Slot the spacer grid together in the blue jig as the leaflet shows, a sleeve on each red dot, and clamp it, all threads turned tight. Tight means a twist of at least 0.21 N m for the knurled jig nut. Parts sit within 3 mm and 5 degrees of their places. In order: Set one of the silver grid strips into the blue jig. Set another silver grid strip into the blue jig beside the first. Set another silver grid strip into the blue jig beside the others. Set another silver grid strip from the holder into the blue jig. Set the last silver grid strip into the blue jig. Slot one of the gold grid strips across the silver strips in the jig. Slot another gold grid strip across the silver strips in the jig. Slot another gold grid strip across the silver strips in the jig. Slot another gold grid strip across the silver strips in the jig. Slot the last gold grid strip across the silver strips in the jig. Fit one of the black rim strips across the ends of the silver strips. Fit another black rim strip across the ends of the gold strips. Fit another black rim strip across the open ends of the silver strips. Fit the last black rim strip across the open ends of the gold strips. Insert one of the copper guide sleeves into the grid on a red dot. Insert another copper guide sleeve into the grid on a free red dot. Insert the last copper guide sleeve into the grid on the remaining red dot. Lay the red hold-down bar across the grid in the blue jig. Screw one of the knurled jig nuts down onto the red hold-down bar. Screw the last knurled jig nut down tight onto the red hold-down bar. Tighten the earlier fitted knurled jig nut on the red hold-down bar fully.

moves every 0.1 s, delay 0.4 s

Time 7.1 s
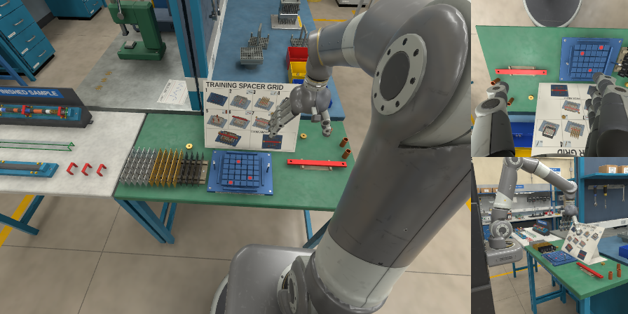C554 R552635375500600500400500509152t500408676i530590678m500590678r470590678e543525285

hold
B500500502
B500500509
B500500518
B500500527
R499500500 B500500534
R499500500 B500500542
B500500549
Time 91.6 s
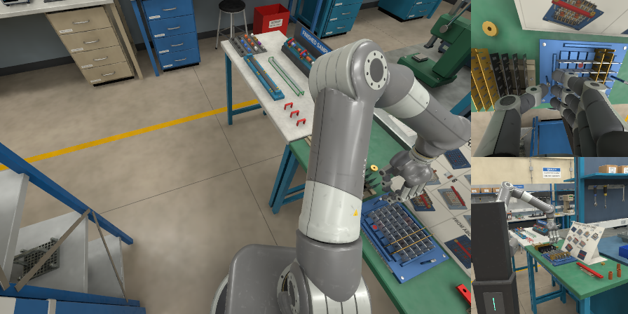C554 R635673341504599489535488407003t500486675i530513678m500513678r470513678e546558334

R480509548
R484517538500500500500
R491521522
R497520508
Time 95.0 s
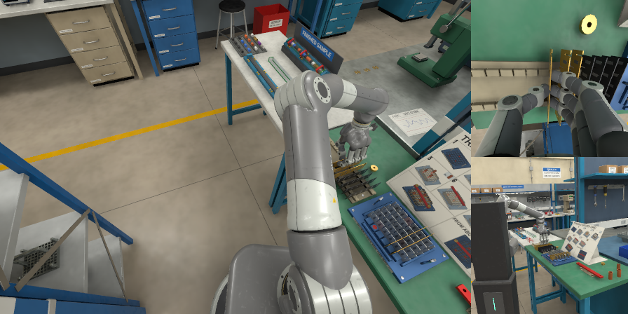C554 R616691385505599485535485408000t500490675i530509677m500509678r470509677e537581347

R500485500
R501480499e495492496
R501475499e496489495
R500470498
R505467489
R510469477
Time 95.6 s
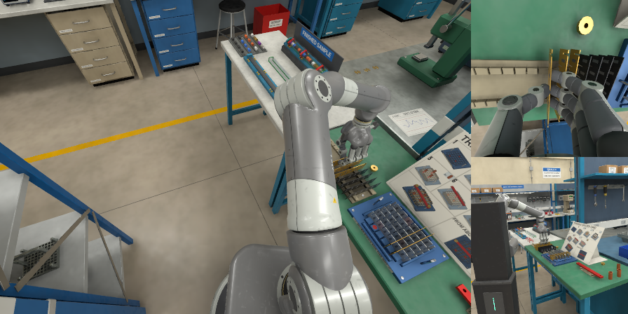C554 R616687385504599486535485408000t500490675i530509677m500509678r470509677e536579346

R515480464500500500500
R520492454501500500500
R522499449
R523500447
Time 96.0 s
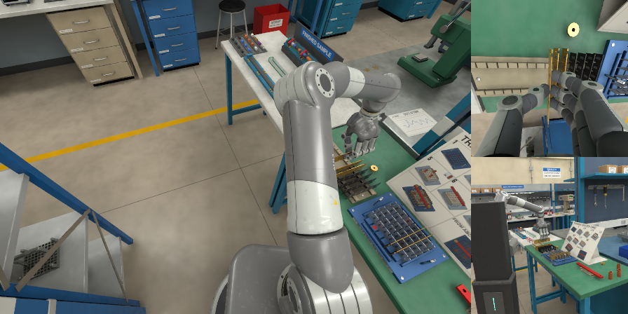C554 R617674383505599486535485408000t500490675i530509677m500509678r470509677e535572343

R523500446500500500500
R522499446501500501500
R522499446
R523500446501500500500
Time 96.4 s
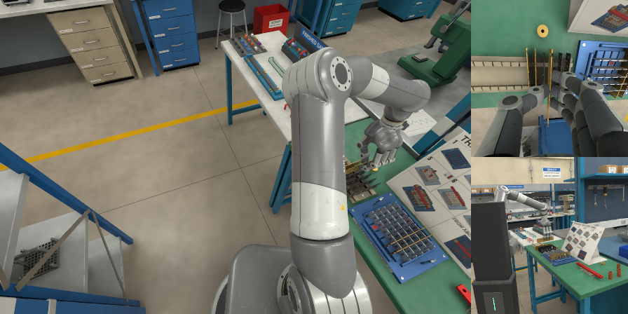C554 R625669364505599487535486407000t500490675i530509677m500509678r470509677e538562337

R523500446
R522500448e523493490
R519506455500500500500e522498493
R515512465
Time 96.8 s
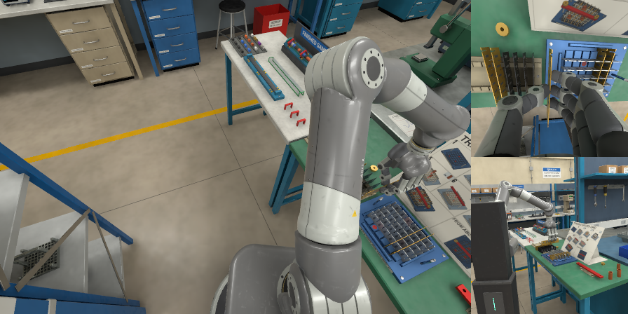C554 R635669340504599489535488407000t500490675i530509677m500509678r470509677e546555331

R508516479
R503516492
R500510498
R500504500
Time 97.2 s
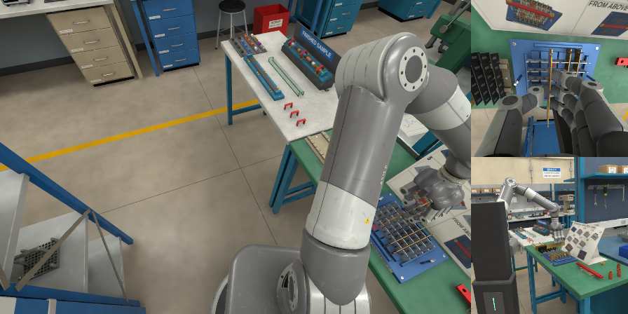C554 R645670317504599490536490407000t500490675i530509677m500509678r470509677e557551326

hold
hold
hold
R499500500501500500500
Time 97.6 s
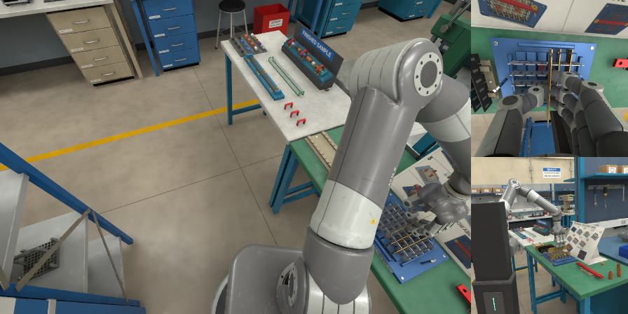C554 R647677311504599490536489407000t500490675i530509677m500509678r470509677e563553326

R499502500
R500504500501501501500t500523487r500486493
R500505500
R500505500
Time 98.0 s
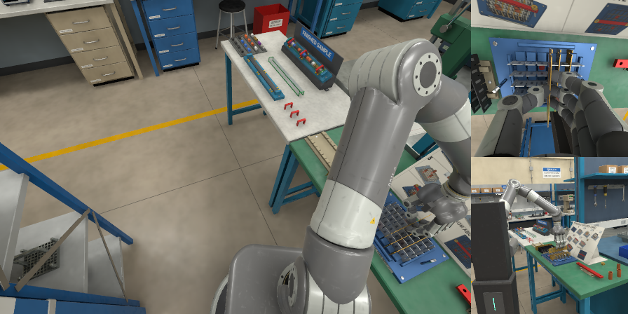C554 R647677311504599490536489407000t500490675i530509677m500509678r470509677e563553327

R500505500
R500505500
R500505500
R500505500
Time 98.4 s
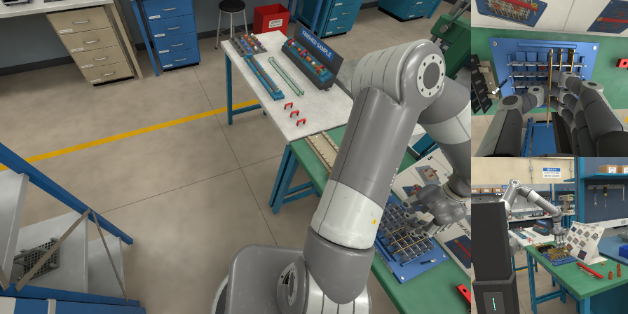C554 R647678311503600491535491407000t500490675i530509677m500509678r470509677e564554327

R500505500
R500505500
R500505500
R499505500
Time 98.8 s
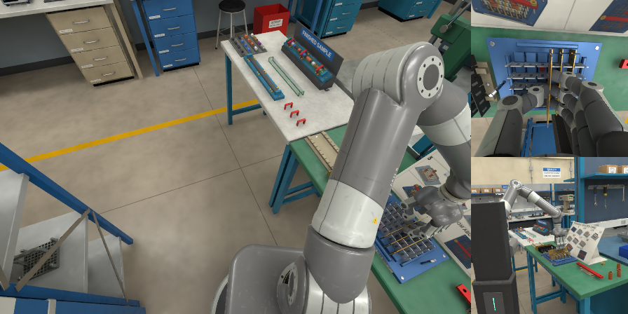C554 R647681311503600491535491407000t500490675i530509677m500509678r470509677e565555327

R499505500
R500505500
R500505500
R500505500
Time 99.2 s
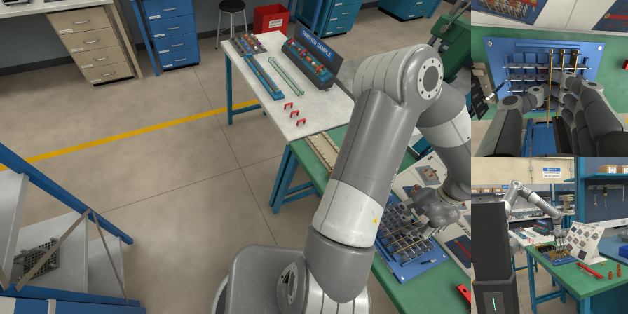C554 R647683311503600491535491407000t500490675i530509677m500509678r470509677e566556328

R500504500
R501503500
R500503500
R500503500
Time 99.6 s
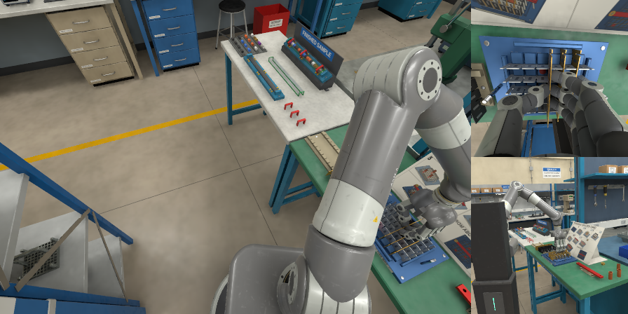C554 R647686311503600491535491407000t500490675i530509677m500509678r470509677e567557329

hold
hold
hold
Rt500512494i500493497m500493497r500493497
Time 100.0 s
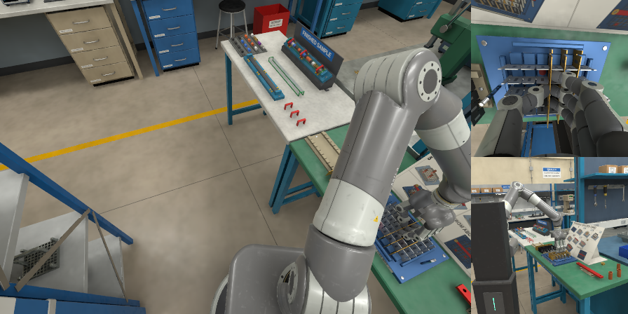C554 R647687311503600491535491407000t500490675i530509677m500508678r470509677e568558329

Rt500501500i500499500m500499500r500499500
Rt500499500i500502500m500501500r500501500
Rt500498500i500502500m500502500r500502500
hold
hold
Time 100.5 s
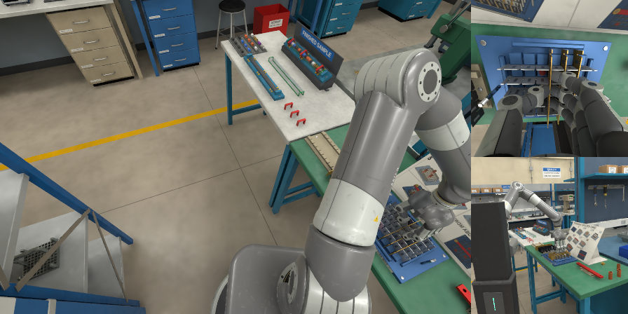C554 R647688311502600491535491407000t500490675i530509677m500509678r470509677e568558329

R500493500
R500481500i500502500m500501500r500501500
R497471506
R492468518m500502500
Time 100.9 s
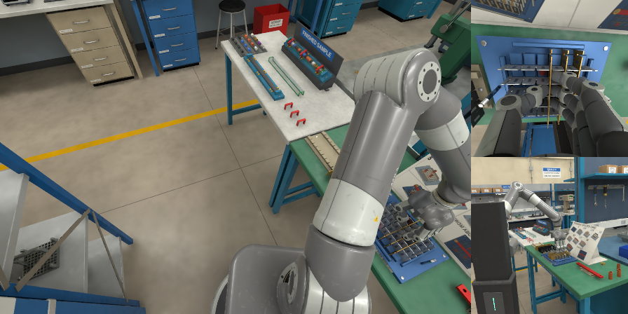C554 R647688311503600491535491407000t500487675i530510677m500510678r470511677e568558329

R486475534499500499500t500499500
R480488547498500499500t500498501i500501501r500501501
R476497556
R475501559498500500500
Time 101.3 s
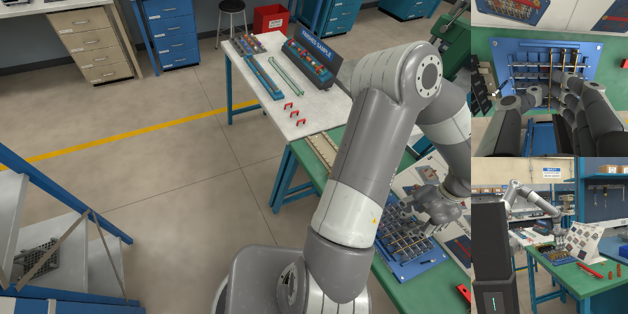C554 R646678314503600492535491407001t500487675i530512677m500511678r470511677e564554328

R475501559
R475500559499499500500
R475500559499499500500
R474501559499500499500
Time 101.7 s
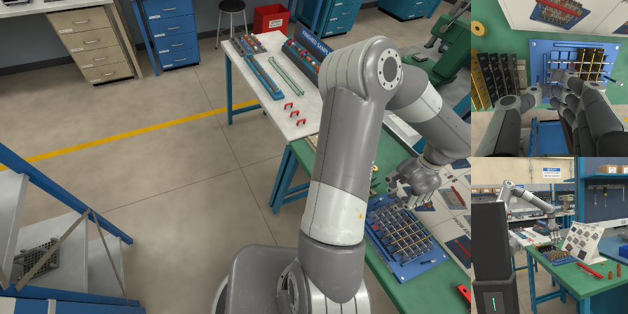C554 R637673335504599489535489407003t500486676i530513678m500513678r470513678e551554330

R476505554499500499500
R481513545
R488519531500500500500
R495522515e498519510
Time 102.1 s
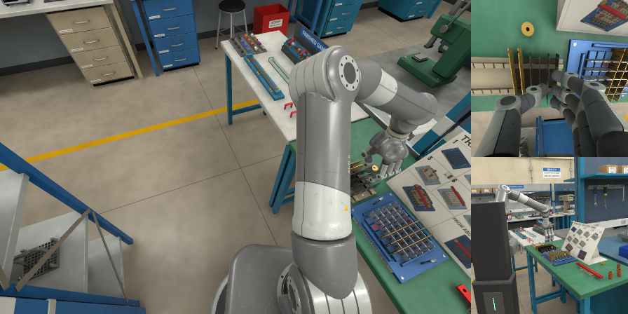C554 R626673361505599487535486407004t500486676i530513678m500513678r470513678e540562337

R499518504
R500508500
R501502499
R500500499
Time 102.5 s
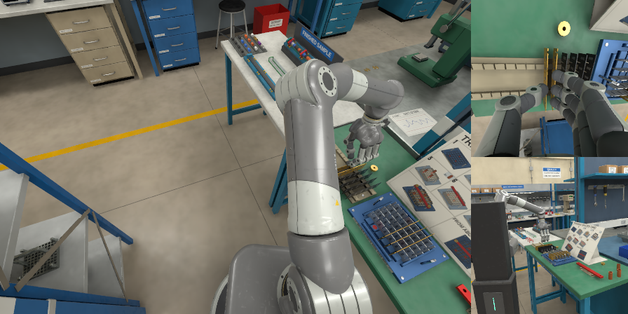C554 R618680379506599485535484408004t500485676i530513678m500513678r470513678e535572343

hold
hold
hold
R501505500500500501500
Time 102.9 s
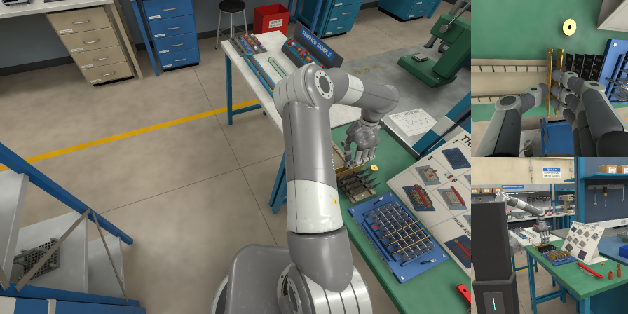C554 R618683379506599485535484408004t500485676i530513678m500513678r470513678e535575345

R501511499
R500512499500500501500
R499509500
R500507501
R500507501
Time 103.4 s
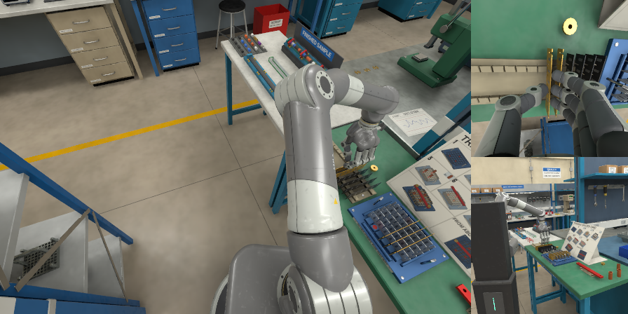C554 R618685379505599486535485408004t500485676i530513678m500513678r470513678e536575345

R500505501
R499503501
R499502500
Ri500501500
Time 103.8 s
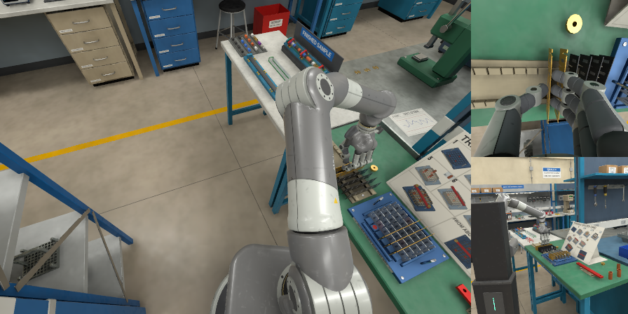C554 R618689379504599485535485408004t500485676i530513678m500513678r470513678e537578346

hold
hold
Rt500505500i500495500m500496500r500495500
hold
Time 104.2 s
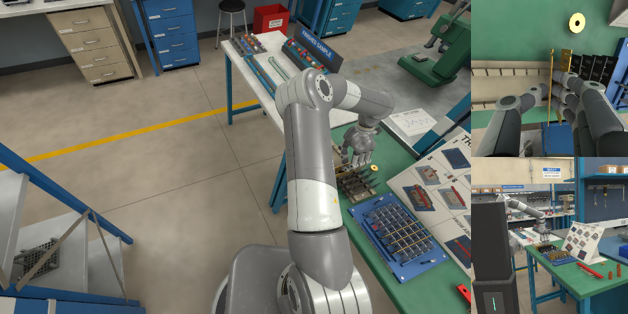C554 R618690379505599486535485408004t500485676i530512678m500513678r470513678e537579346

Rt500505500i500499500m500496500r500495500
Rt500504498i500498499m500498499r500497499
Rt500514493i500492496m500493497r500492496
Rt500523487i500486494m500488494r500487493
Rt500526485i500485493m500486494r500485493
Rm500486494r500485493
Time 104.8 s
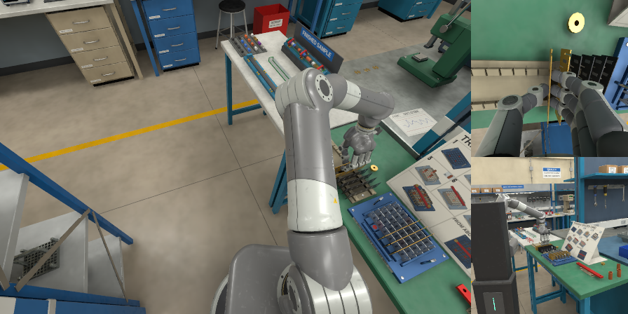C554 R618690379505599486535485408000t500488676i530510678m500510678r470510679e537579346

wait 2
R500496500
R501491500
R501485500
R501480499
R500475499
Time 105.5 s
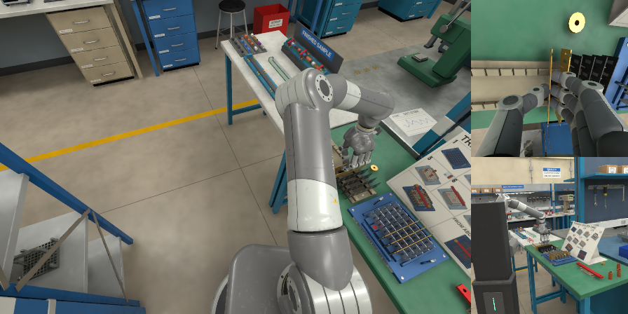C554 R618690379505599485535485408000t500490675i530509677m500509677r470509678e537579346

R500470498
R505467488
R511469476
R516481463501500501500
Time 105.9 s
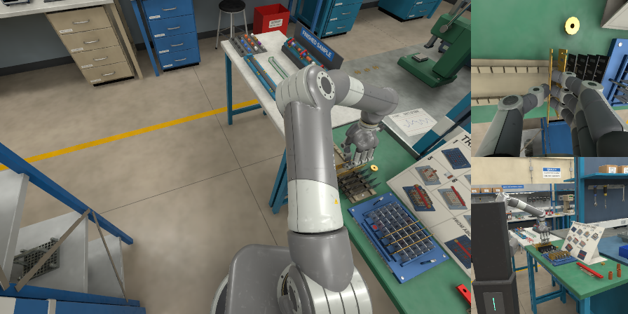C554 R618684379505599486535485408000t500490675i530509677m500509677r470509678e536575345

R520493454
R522499449501500500500
R523499447
R524499446500500500500
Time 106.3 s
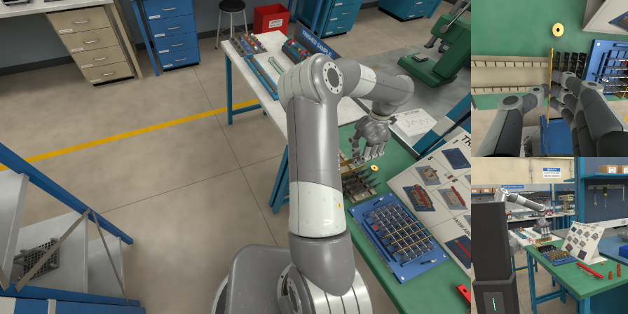C554 R620671374505599486535485408000t500490675i530509677m500509677r470509678e536566340

R524500446501500500500e520488490
R523500447
R522501448501500500500
R520506455
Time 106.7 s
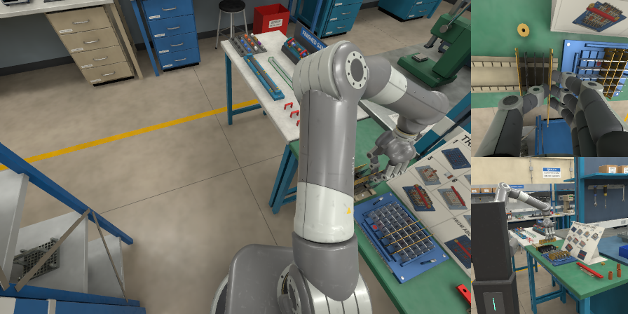C554 R630669352504599488535487407000t500490675i530509677m500509677r470509678e542558334

R516512464
R509516479
R503516492
R500510498
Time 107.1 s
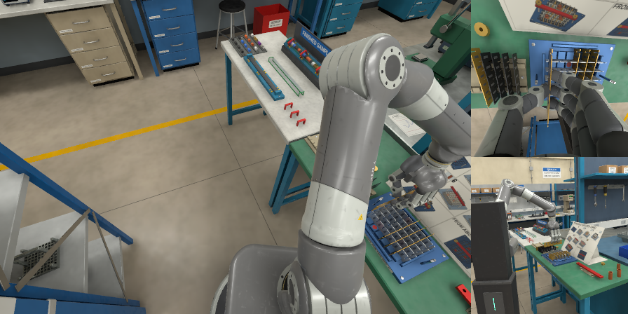C554 R641669328504599490536489407000t500490675i530509677m500509677r470509678e552552328

R500504500500500500500
R500500500
hold
hold
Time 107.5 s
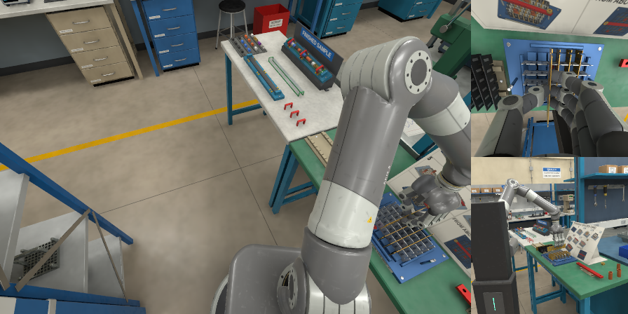C554 R645676318504599490536490407000t500490675i530509677m500509677r470509678e560553328

R500501500
R499502500502500502500
R499504500
R500504499501500501500
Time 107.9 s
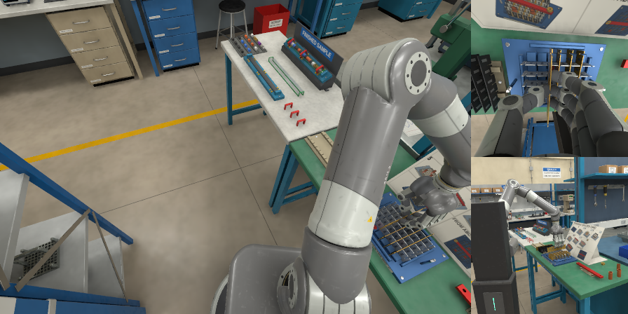C554 R645677318504599490536490407000t500490675i530509677m500509677r470509678e560554328

R499505500
R500505500
R500505500
R500505500
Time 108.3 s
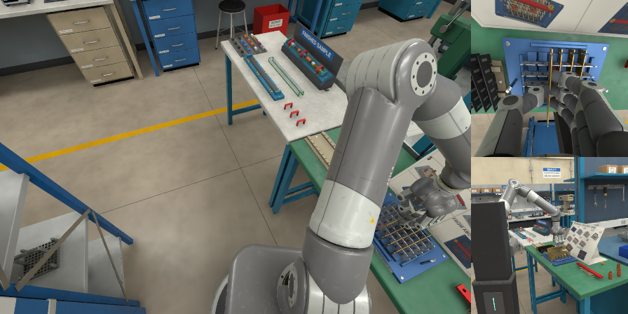C554 R645678318502600492536492407000t500490675i530509677m500509677r470509678e562554328

R500505500
R500505500
R500505500
R499505500
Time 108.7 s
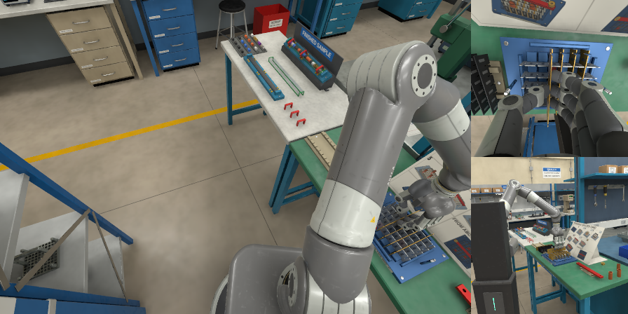C554 R645681318502600492536492407000t500490675i530509677m500509677r470509678e563555328

R499505500
R500505500
R501505500
R500505500
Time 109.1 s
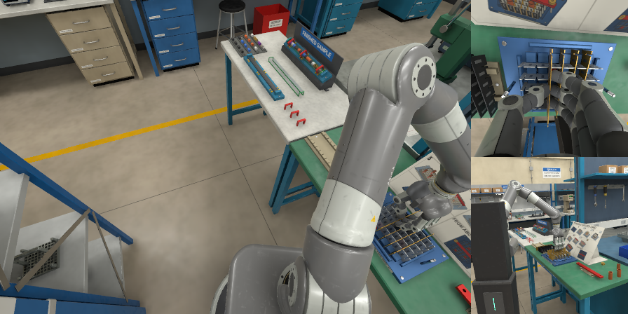C554 R645683317502600492536492407000t500490675i530509677m500509677r470509678e564556329

R500505500
R500504500
R500504500
R500504500
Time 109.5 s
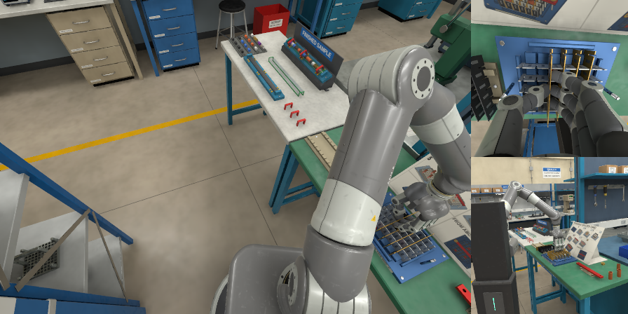C554 R645686317502600492536492407000t500490675i530509677m500509677r470509678e565557330

R500503500
hold
hold
Rt500519490i500489495m500490495r500489495
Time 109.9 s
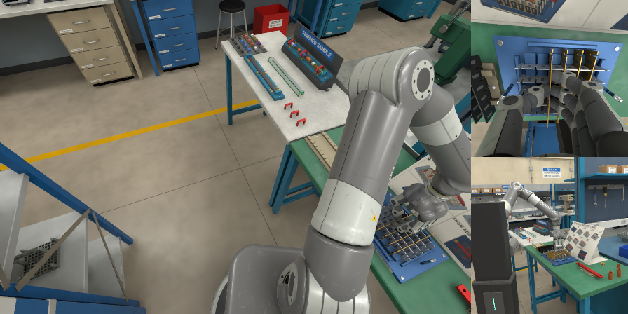C554 R645687317501600492536492407000t500490675i530509677m500509677r470509677e566558330

Rt500507498i500496499m500496499r500496499
Rt500499500i500501500m500501500r500501500
Rt500498500i500502500m500502500r500502500
Rm500502500r500502500
Ri500502500
R500499500t500499499i500502500
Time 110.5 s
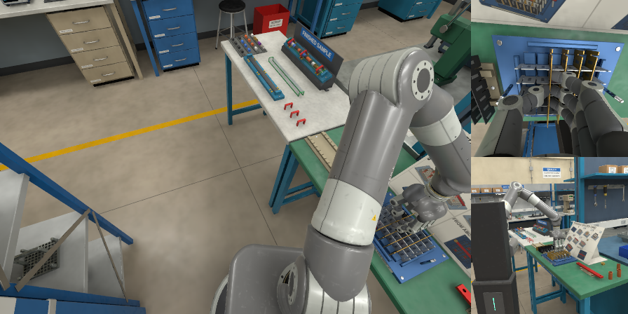C554 R645688317501600492536492407000t500490675i530509678m500509677r470509677e566558330

R500489499r500501500
R499478501m500501500r500501500
R496470508
R493469517t500499501r500501500
